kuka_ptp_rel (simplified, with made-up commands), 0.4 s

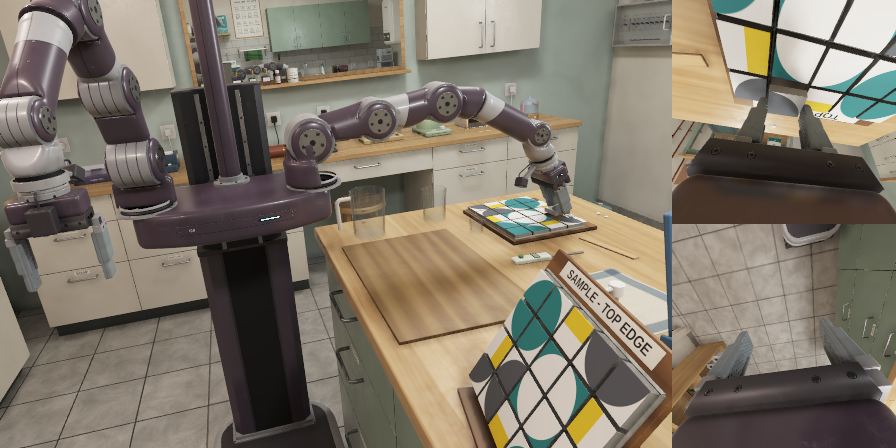R joints 9 17 5 108 0 50 -9, 423 -242 232, 0 0 -100, 0 100 0, 94. L joints 89 80 -10 49 -2 37 4, 73 850 53, -1 40 -92, -100 -2 0, 45. Torso joints 775. Base. Camera 1134 23 515, -92 18 -35, 23 97 -9

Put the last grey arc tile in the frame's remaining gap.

R: PTP_REL {A1 -0.12, A2 -0.07, A3 -0.01, A4 0.05, A5 -0.05, A6 0.02, A7 0.15}
L: PTP_REL {A1 0.19, A2 0.83, A3 -0.24, A4 -1.21, A5 0.83, A6 0.83, A7 -0.99}
L: GRIP(38.9)
